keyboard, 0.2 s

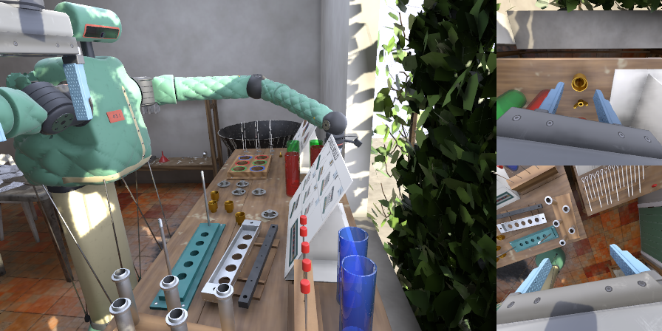R -252 45 356, 0 100 0, -28 0 -96, 110. L 300 436 1069, 0 100 0, -39 0 -92, 56. Camera 510, -2 32 95, 100 7 0

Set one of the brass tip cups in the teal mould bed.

L> f15
